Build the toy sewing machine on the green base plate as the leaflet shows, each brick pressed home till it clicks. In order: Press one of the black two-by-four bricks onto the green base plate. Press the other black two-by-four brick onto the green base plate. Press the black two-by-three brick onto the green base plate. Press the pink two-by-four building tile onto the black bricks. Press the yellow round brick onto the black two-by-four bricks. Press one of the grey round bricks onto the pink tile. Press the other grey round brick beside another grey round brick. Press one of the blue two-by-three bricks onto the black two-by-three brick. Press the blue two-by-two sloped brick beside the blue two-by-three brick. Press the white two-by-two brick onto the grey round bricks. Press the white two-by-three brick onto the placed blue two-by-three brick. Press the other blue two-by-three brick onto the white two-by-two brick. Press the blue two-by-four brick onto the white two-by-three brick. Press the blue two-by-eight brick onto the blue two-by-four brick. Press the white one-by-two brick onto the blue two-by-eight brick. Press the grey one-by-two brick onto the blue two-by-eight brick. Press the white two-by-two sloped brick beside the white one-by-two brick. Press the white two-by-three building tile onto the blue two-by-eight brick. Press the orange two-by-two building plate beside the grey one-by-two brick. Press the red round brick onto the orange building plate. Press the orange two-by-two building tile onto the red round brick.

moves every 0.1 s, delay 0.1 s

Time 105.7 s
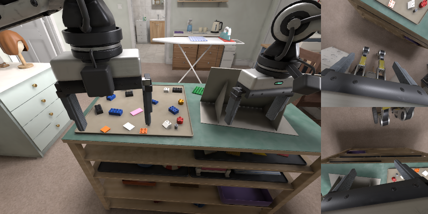C535 R556561318500600500401500486110e606492267 L477547299500600500599500514110e410512285 E491536

hold
B500500502
B500500506
B500500512
B500500519
B500500526
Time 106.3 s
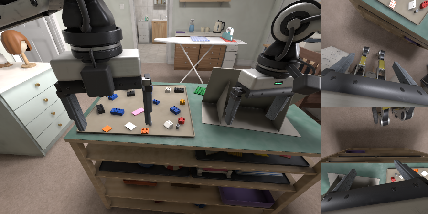C535 R556561318500600500401500486110e606492267 L477547299500600500599500514110e409512285 E491536

B500500532
R499500500 B500500538
L499500500 B500500544
B500500549
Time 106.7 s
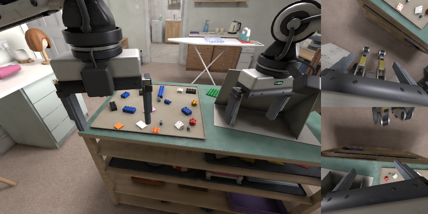C535 R556561318500600500401500486110e606492267 L477547299500600500599500514110e409512285 E491536

B500500554
B500500559
R500500501 B500500564
B500500568
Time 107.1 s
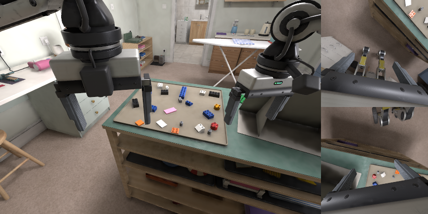C535 R556561318500600500401500486110e606492268 L477547299500600500599500514110e409512285 E491536

R499500500 B500500572
B500500575
B500500578
B500500581
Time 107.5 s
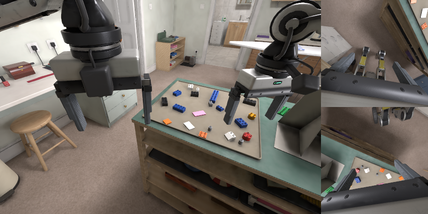C535 R556561318500600500401500486110e605492268 L477547299500600500599500514110e409512285 E491536

B500500583
B500500585
B500500586
B500500586
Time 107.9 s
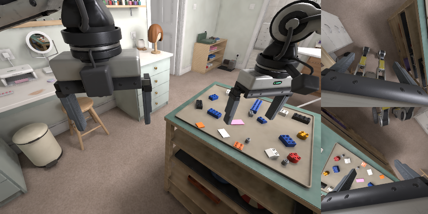C535 R556561318500600500401500486110e605492268 L477547299500600500599500514110e409512285 E491536

B500500586
B500500587
B500500586
B500500584
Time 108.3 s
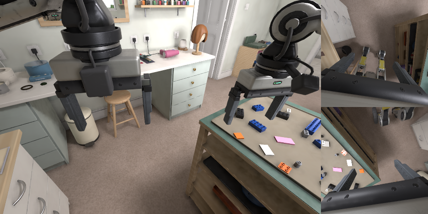C535 R556561318500600500401500486110e605492268 L477547299500600500599500514110e409512285 E491536

B500500582
B500500581
B500500578
B500500575
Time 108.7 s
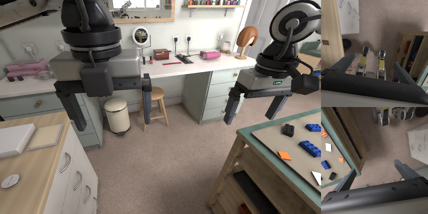C535 R556561318500600500401500486110e605492268 L477547299500600500599500514110e409512285 E491536

B500500571
B500500568
B500500563
B500500558
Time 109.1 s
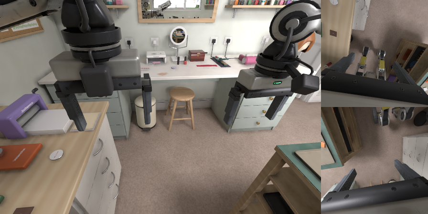C535 R556561318500600500401500486110e605492268 L477547299500600500599500514110e409512285 E491536

B500500553
B500500548
B500500543
R501500500 B500500537
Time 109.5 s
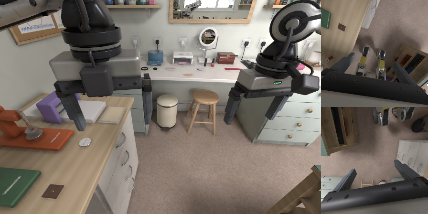C535 R556561318500600500401500486110e605492268 L477547299500600500599500514110e409512285 E491536

B500500531
B500500525
B500500518
L501500500 B500500512
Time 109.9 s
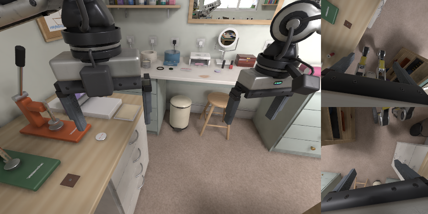C535 R556561318500600500401500486110e606492268 L477547299500600500599500514110e409512285 E491536

R501500499
hold
hold
hold
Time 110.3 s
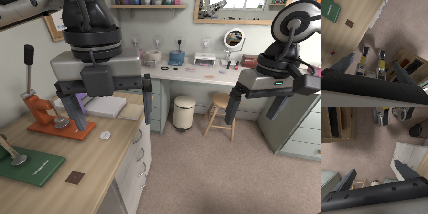C535 R556561318500600500401500486110e606492267 L477547299500600500599500514110e410512285 E491536

hold
B501500497
B506500485
B512500468
R501501501 B519499451
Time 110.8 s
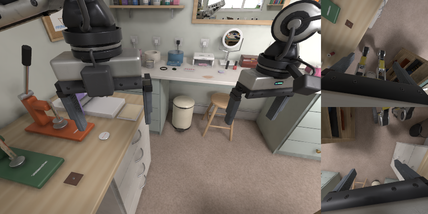C535 R556561318500600500401500486110e606492268 L477547299500600500599500514110e410512285 E491536

L501500501 B523499441
R501500500 B524499438
B522499442
R500500499 B518499452
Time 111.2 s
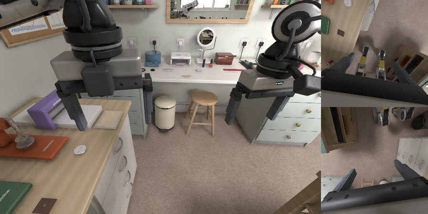C535 R557561318500600500401500486110e606492267 L477547299500600500599500514110e410512285 E491536

B512499469
B505500487
R499499500 L499500499 B503500497
B505500497
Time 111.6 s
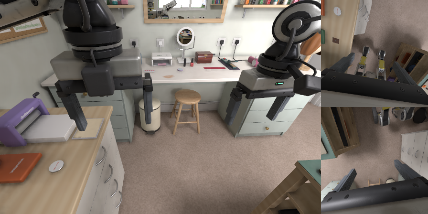C536 R557561318500600500401500486110e606492267 L477547299500600499599500514110e410512285 E491536

B510500493
R500501501 B515500488
B519500485
B523499482
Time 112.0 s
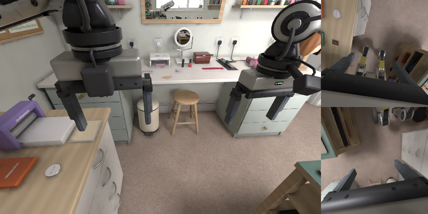C535 R556561318500600500401500486110e606492267 L477547299500600500599500514110e410512285 E491536

B527499479
B531499476
B535499473
R500500500 B538499470
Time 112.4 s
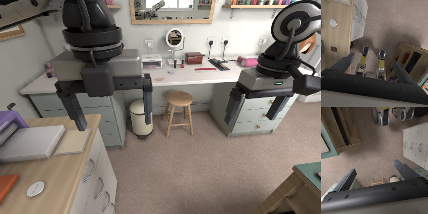C535 R556561318500600500401500486110e606492267 L477547299500600500599500514110e410512285 E491536

R501500500 B542499467
B545499465
B549498462
B552498459
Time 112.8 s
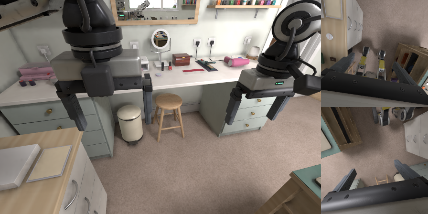C535 R557561318500600500401500486110e606492267 L477547299500600500599500514110e410512285 E491536

B555498457
B557498455
B560497453
B563497451
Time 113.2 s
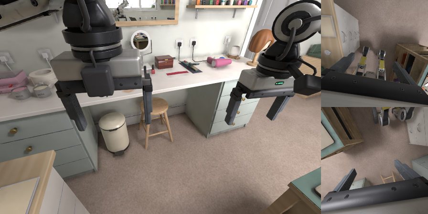C535 R557561318500600500401500486110e606492267 L477547299500600500599500514110e410512285 E491536

L501500501 B566497449
B568497447
B569497446
B571496445
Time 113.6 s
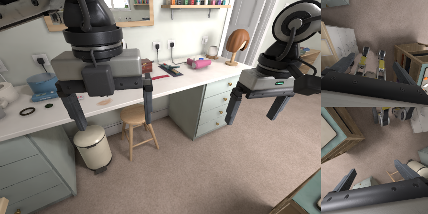C535 R557561318500600500401500486110e606492267 L477547299500600500599500514110e410512285 E491536

B573496443
B574496442
B575496441
B576496441
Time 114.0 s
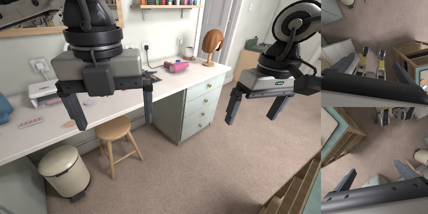C535 R557561318500600500401500486110e606492267 L477547299500600500599500514110e410512285 E491536

B576496440
B577496440
B577496440
B577496440
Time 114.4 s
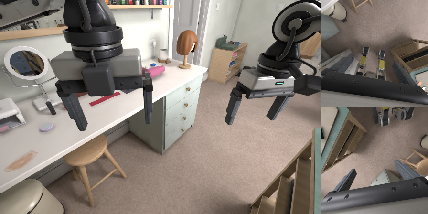C535 R557561318500600500401500486110e606492267 L477547299500600500599500514110e410512285 E491536

B577496440
B576496440
B575496441
B575496442
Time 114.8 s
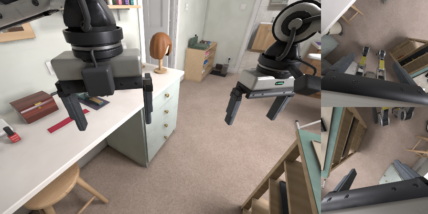C535 R557561318500600500401500486110e606492267 L477547299500600500599500514110e410512285 E491536

B574496443
B572496444
B570496445
R501500499 L501500499 B568496446
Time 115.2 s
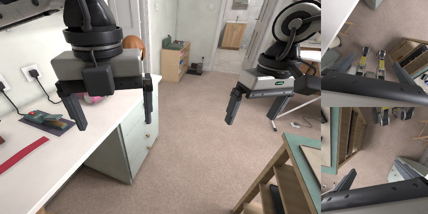C536 R557561318500600500401500486110e606492267 L477547299500600500599500514110e410512285 E491536

B567497448
B564497450
B562498452
B559498454
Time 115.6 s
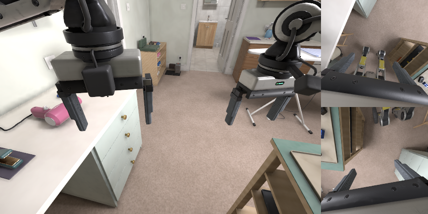C535 R557561318500600500401500486110e606492267 L477547299500600500599500514110e410512285 E491536

R500500500 B557498456
B554498458
B550498460
B547498463
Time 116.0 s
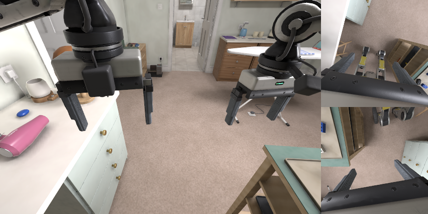C535 R557561318500600500401500486110e606492267 L477547299500600500599500514110e410512285 E491536

B544498466
B540499469
B536499472
B533500474
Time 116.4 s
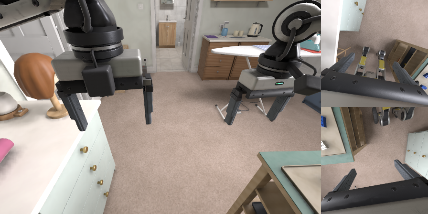C536 R557561318500600500401500486110e606492267 L477547299500600499599500514110e410512285 E491536

B529500477
L499500500 B525500480
B521499484
R499500500 B517499487
